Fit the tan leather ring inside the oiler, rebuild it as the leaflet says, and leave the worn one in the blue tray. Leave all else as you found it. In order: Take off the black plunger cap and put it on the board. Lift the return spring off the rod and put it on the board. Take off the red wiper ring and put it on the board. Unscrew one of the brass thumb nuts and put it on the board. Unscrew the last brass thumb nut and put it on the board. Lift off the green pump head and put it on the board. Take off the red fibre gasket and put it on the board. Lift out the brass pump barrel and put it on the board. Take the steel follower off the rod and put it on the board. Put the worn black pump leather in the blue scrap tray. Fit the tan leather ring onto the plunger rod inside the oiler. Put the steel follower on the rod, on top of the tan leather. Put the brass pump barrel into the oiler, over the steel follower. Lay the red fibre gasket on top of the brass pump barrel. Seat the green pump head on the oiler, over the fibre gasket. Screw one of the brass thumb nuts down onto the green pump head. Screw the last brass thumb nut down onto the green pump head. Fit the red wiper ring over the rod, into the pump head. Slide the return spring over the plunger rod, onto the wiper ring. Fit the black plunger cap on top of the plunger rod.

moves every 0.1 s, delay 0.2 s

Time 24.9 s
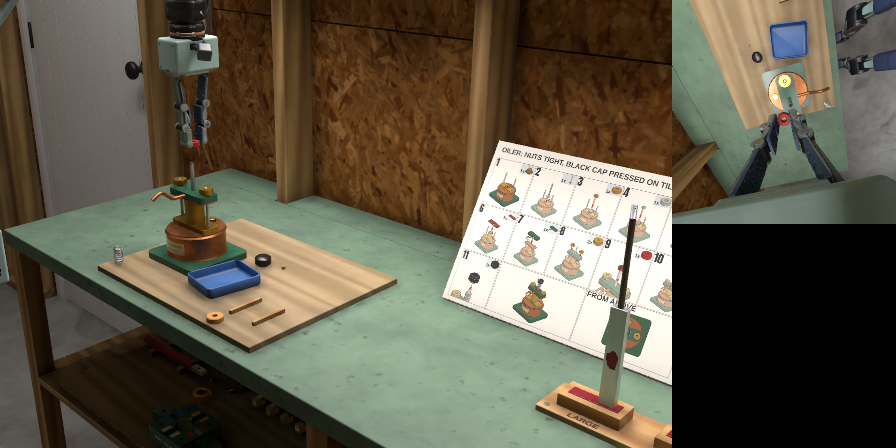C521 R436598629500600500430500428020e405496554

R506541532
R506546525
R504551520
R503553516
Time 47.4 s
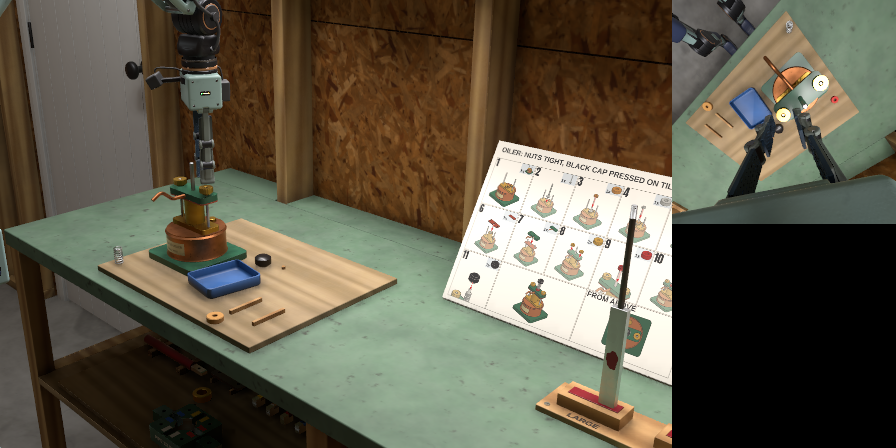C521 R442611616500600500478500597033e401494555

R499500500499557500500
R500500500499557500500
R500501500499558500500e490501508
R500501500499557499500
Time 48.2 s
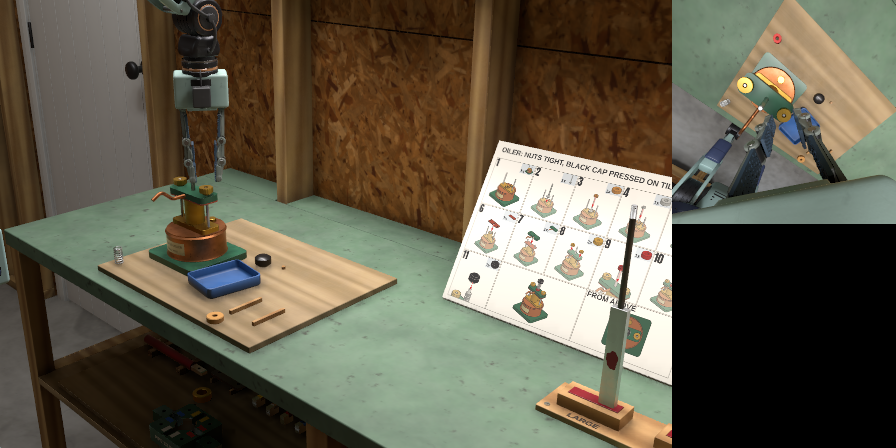C521 R442611616500600500600500508033e390495563

R500515500500530500500
R500510499500516500500
hold
R500500500500501499500
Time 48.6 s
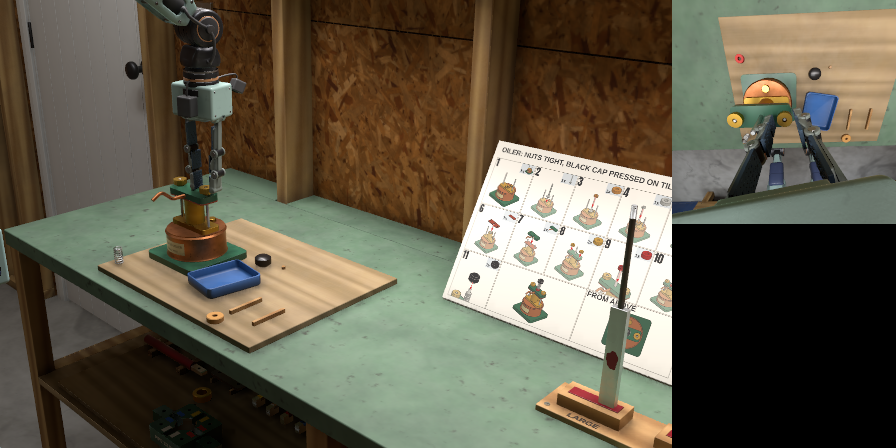C521 R442617616499600500583501445033e387498568

hold
hold
R500500500500499500466
hold
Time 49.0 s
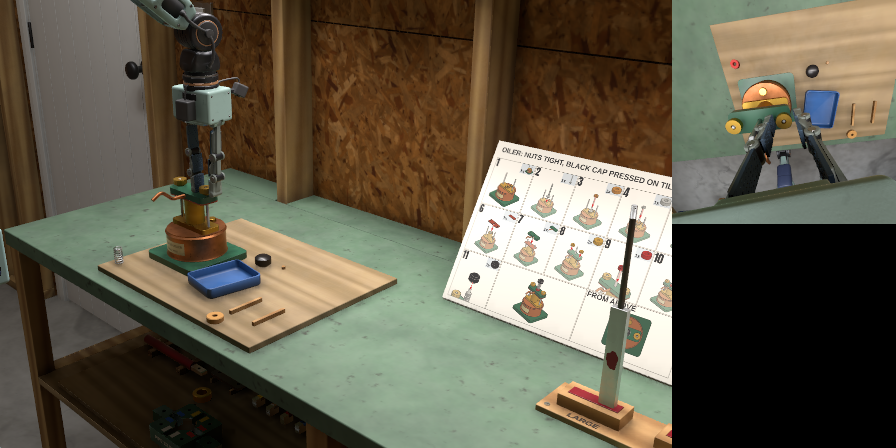C521 R442618616500600500580500440033e387498569

hold
hold
hold
hold
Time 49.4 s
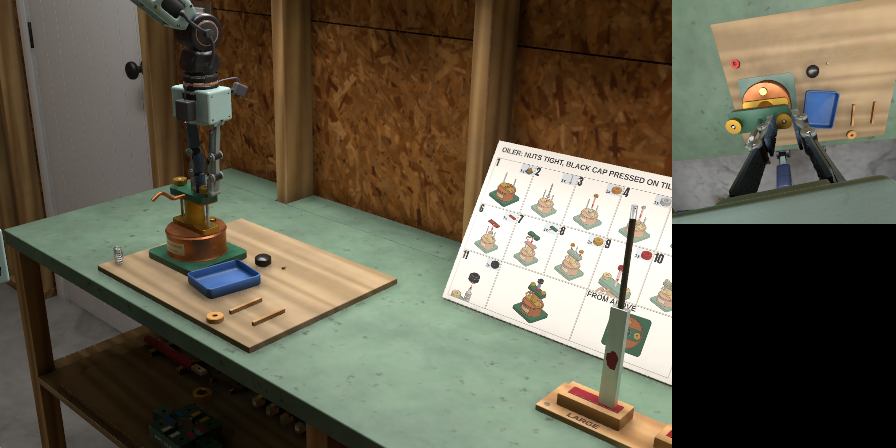C521 R442618616500600500581500441025e387498569

R500500500500497500500
R500500500500478500500
R500500500500457500500
R500500500501447501500
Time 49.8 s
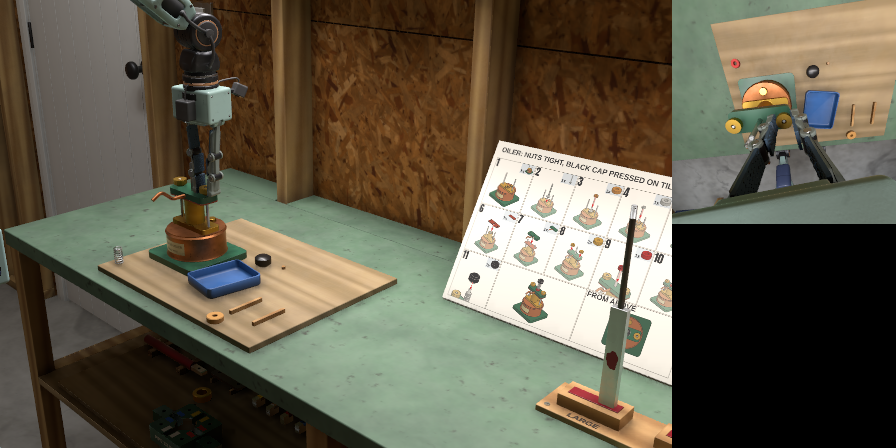C521 R442618616500600500582500442025e387498569

R500500500501447501500
R500500500501446501500
R500500500501446501500
R500499500501446501500e516498487
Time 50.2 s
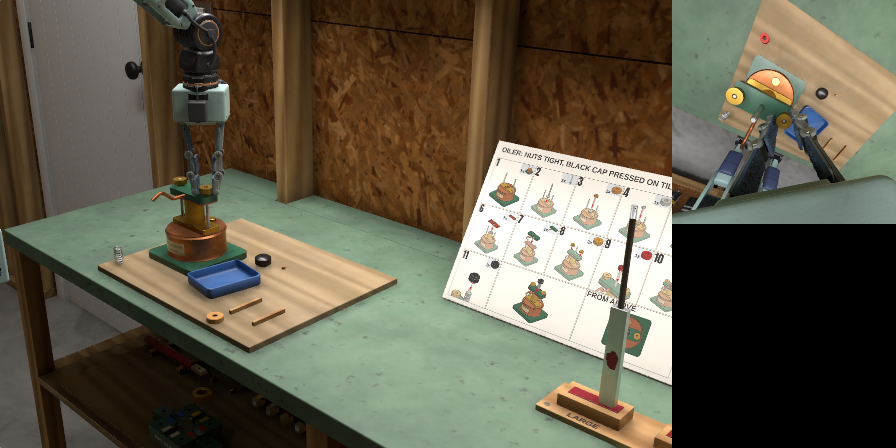C521 R442618616500600500600500509025e391497565

R500499500501446500500
R501499500501446500500
R501499500501447500500
R501499501501447501500
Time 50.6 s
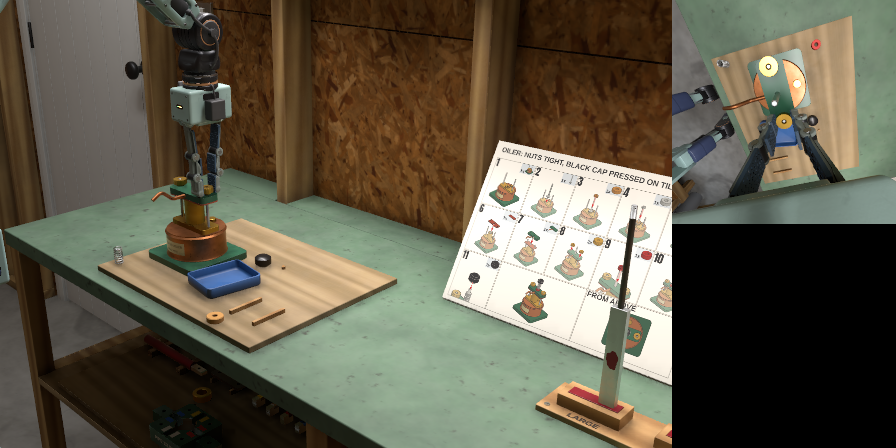C521 R442618616500600500561500579024e397496560

R501499501501447501500
R501499501502447500500
R501499501502447500500
R501499501501447500500
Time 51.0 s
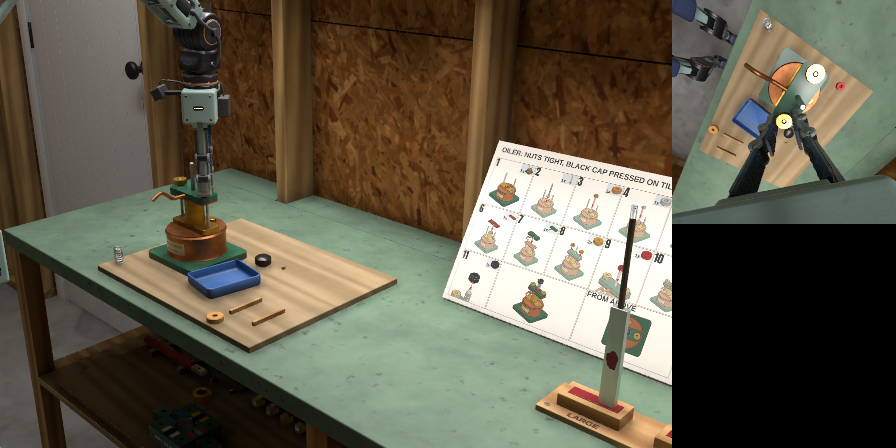C521 R442618615500600499485501599024e403497557

R501499502501447501500e516504488
R501499502501446501500
R501499502502446501500
R501499502502446501500
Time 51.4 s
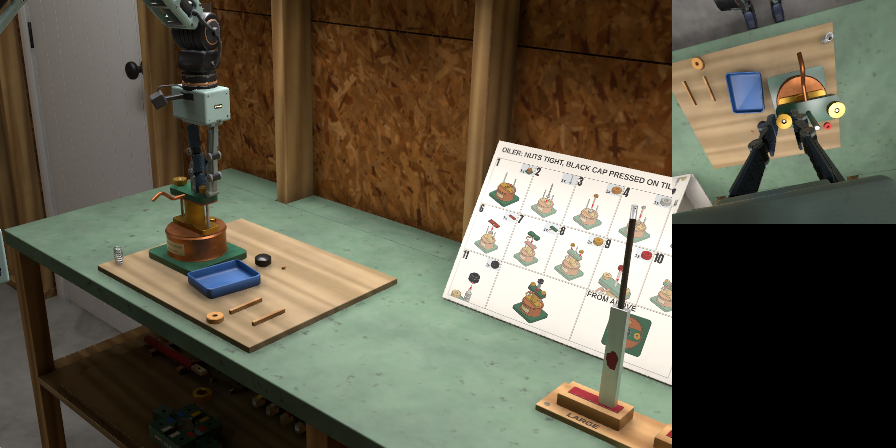C521 R442618615500600499419501558024e408498552

R500498502502447500500
R500498502501446500500
R500498502501447500500
R500498502501447501500e516508488
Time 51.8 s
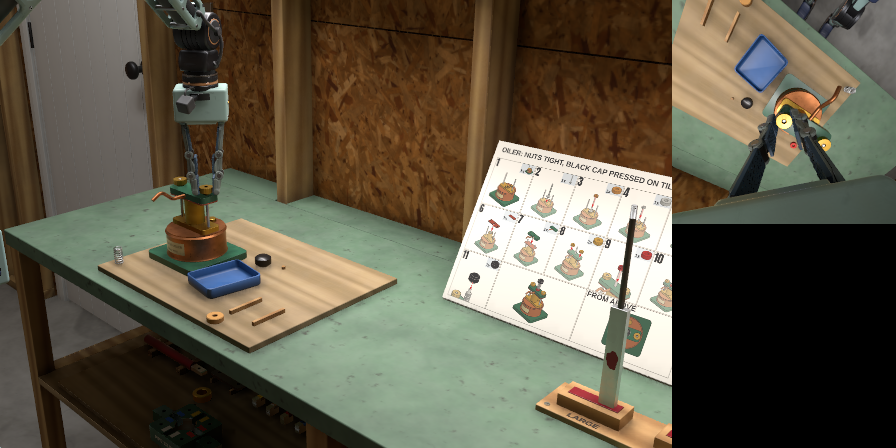C521 R442618615500600500402500481024e414500548

R500498502501446501500
R500498502502446501500
R500498502502446500500
R500498502501445500500
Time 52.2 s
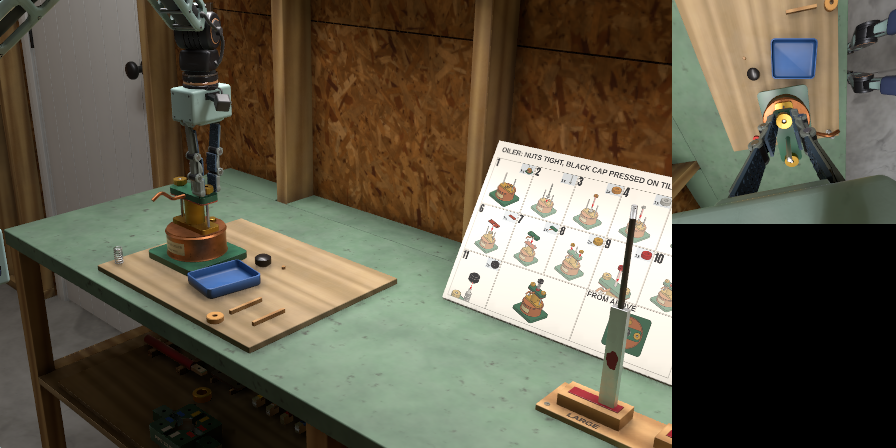C521 R442618615500600499446499416024e420503543

R500498502501446500500
R500498501502446501500e515512488
R500497501502446501500
R500497501501446500500
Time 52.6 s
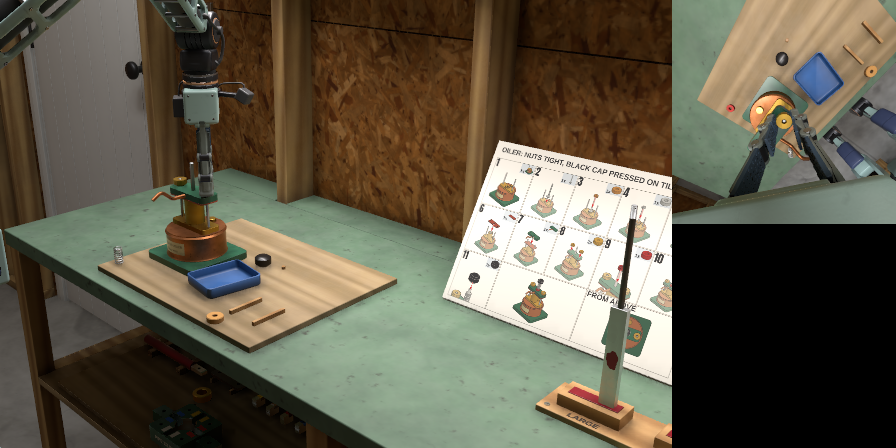C521 R442618615500600499523499403024e426507540

R500497501501449500500
R501497501501469500500
R501497501501489500500
hold
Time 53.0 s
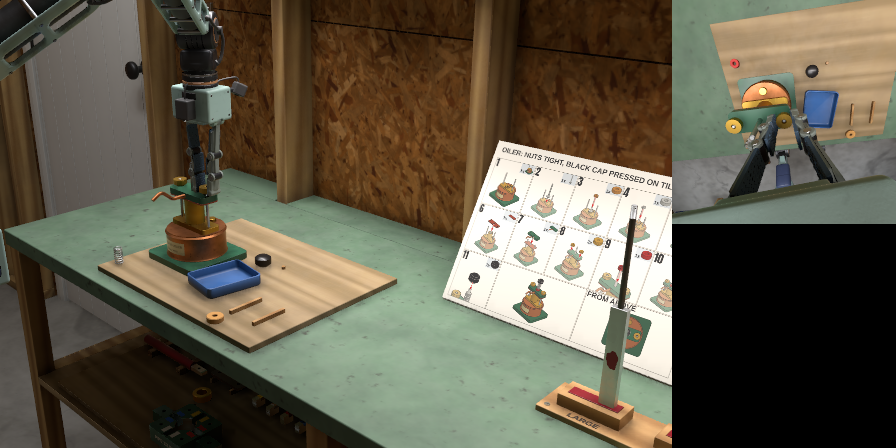C521 R442618615500600499586499448024e431512536

hold
R501497501501501500510
R501497501501501500509
hold
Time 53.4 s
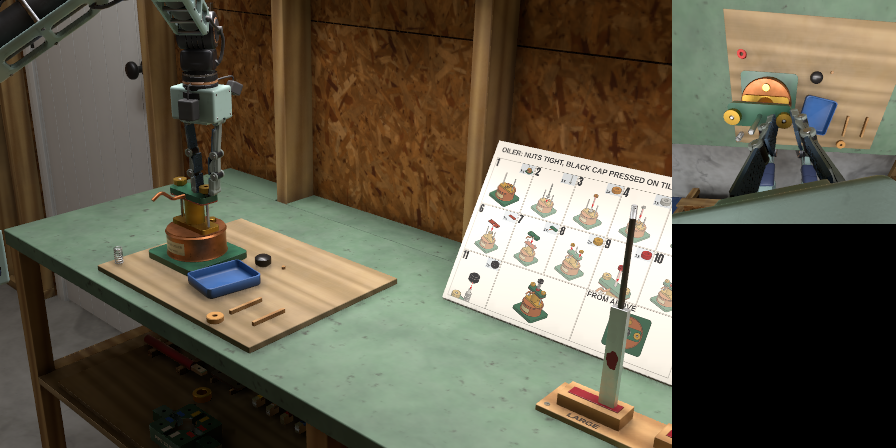C521 R442618615500600499590499457024e432513536

hold
R499500499500502501500
R499493499500511501500e498497498
R500485500500523500500e493490499
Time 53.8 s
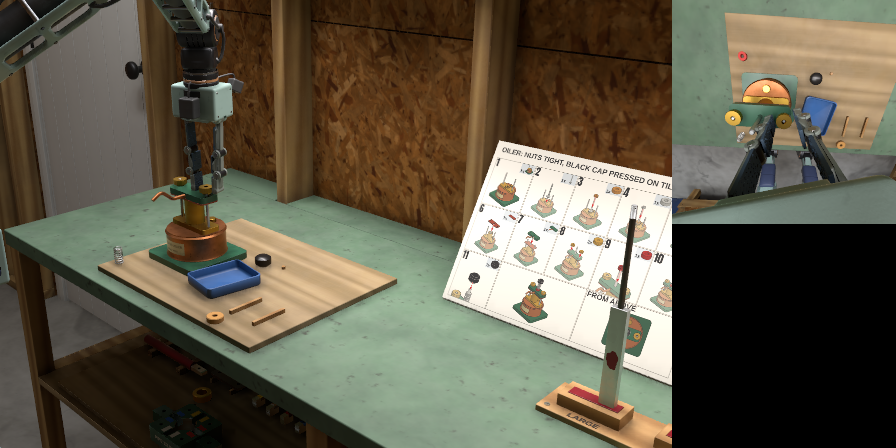C521 R442618616500600500590500457034e432513535

R500484500499538500500e488485503
R499489500499551500500e485483506
R499495501499556500500e485486507
R500498500499557500500
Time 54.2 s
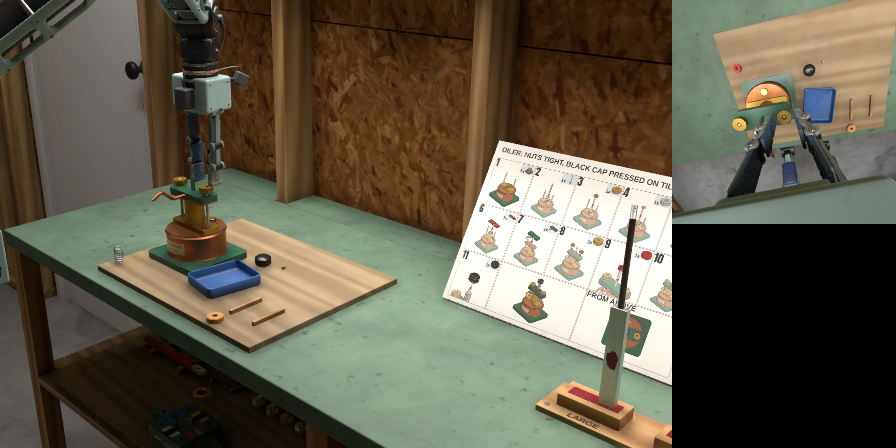C521 R442613615500600500570500429034e429509535

R500500500500557500500
R500500500500558500500
R499500500499557500500
R500500500499557500500
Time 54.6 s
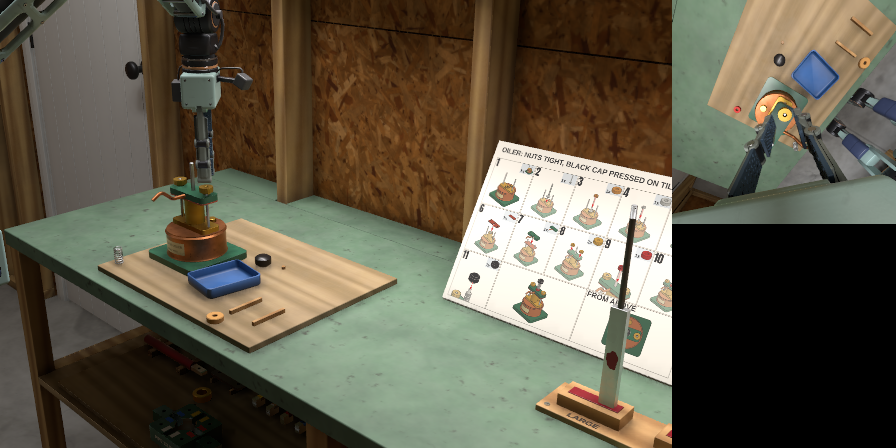C521 R442611616500600500493500400034e422503539

R500500500499557500500
R500500500499557500500
R500500500499557500500e489494508
R500500500499558500500
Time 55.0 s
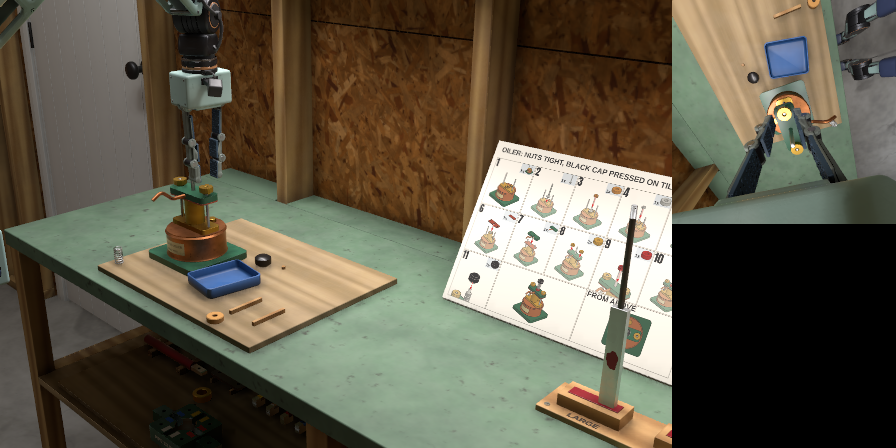C521 R442611616500600500419500441034e416499543

R500500500500557500500
R500500500500557500500
R500500500499557500500
R500500500499558500500
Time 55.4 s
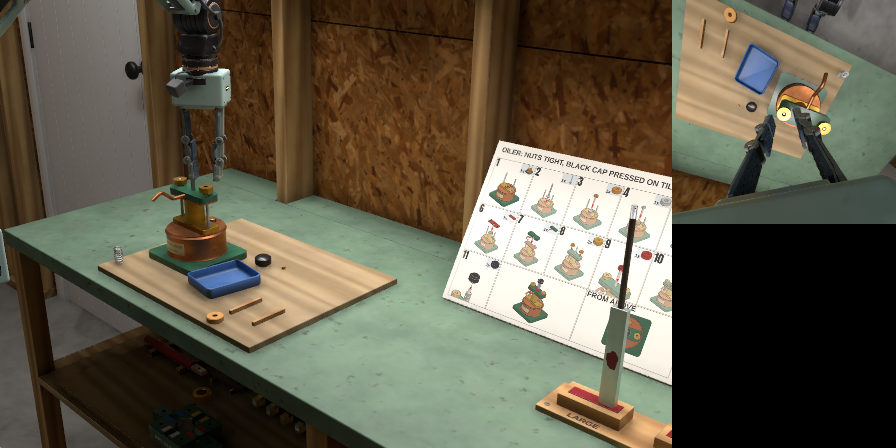C521 R442611616500600500403500523034e410496547

R500500500499557500500
R500500500499557500500
R500500500499557500500
R500500500499558500500
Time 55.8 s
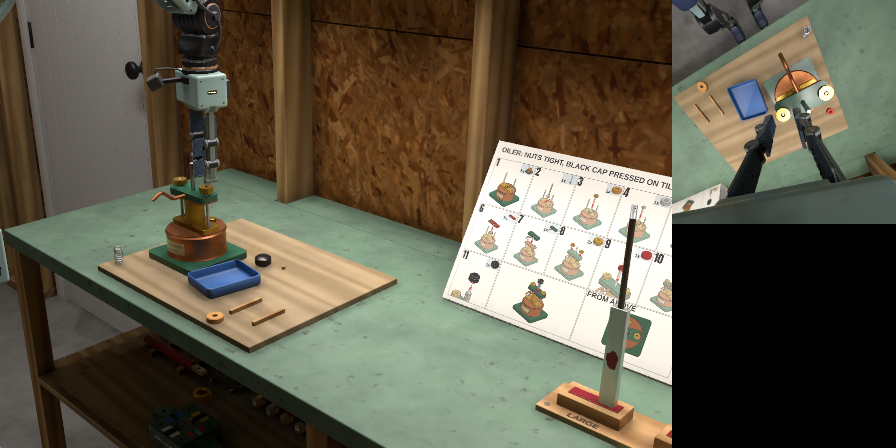C521 R442611616500600500454500589034e404494552

R500500500499558499500e489499508
R500500500499556499500
R500501499499557500500
R500500500499557500500
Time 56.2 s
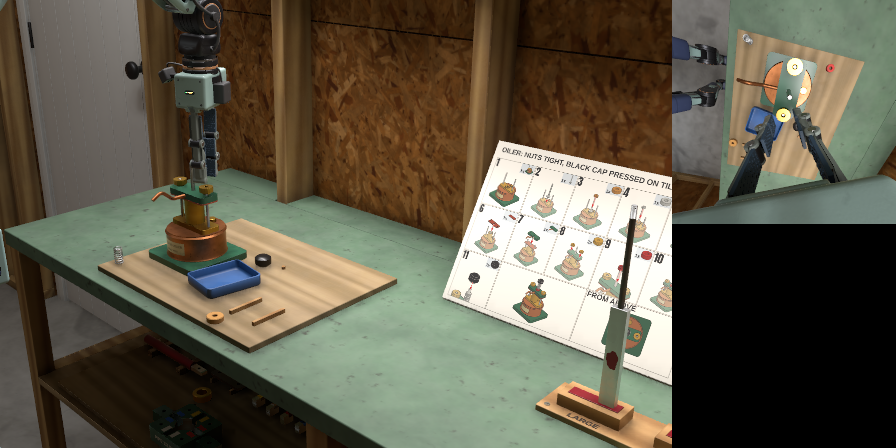C521 R442611616500600500538500593034e399494556

R500500500499557500500
R500501500499557499500
R500506500499557499500
R499511500499556500500
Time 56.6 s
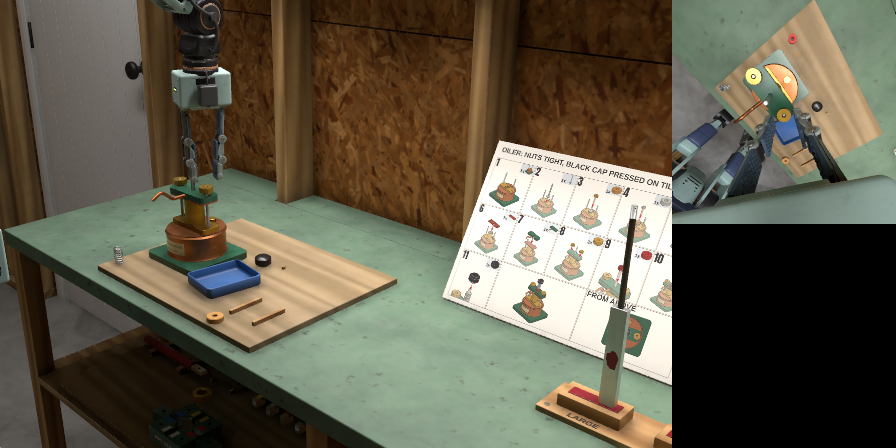C521 R442611616499600500595501531034e393494560

R500515500500544500500
R500515500500530499500
R500509499500515499500
R499504500500505500500
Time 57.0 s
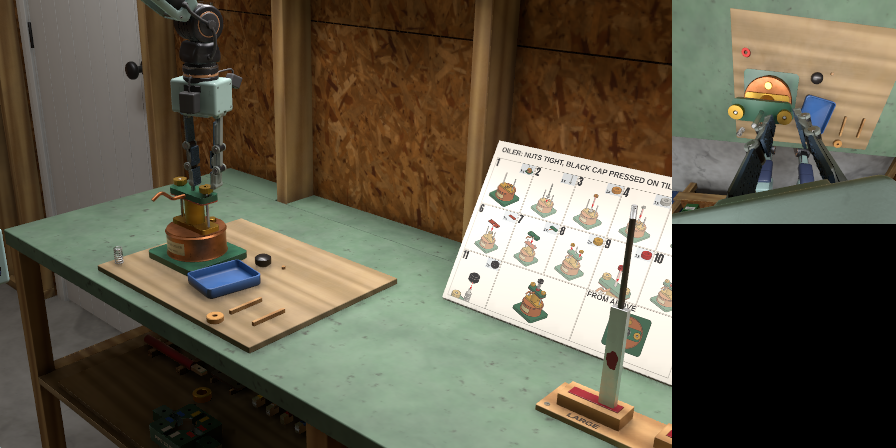C521 R442615616499600500589501455034e389497566

hold
hold
R500499500500499500466
hold
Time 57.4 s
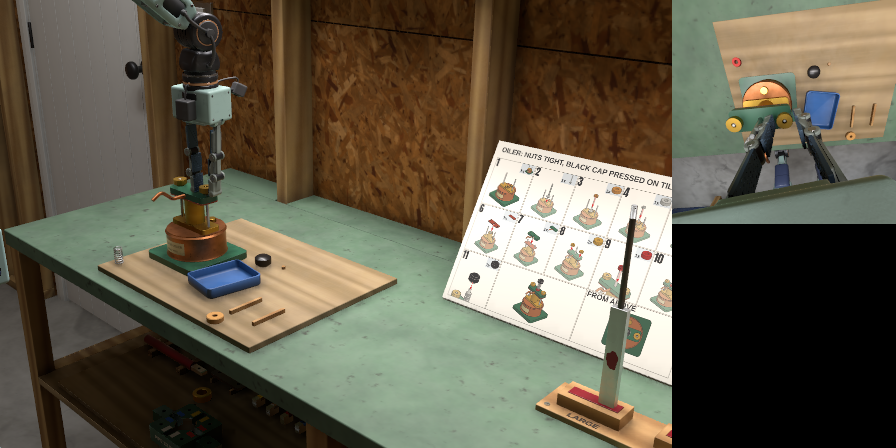C521 R442618616500600500582500443034e388498568

hold
R500500500
hold
hold
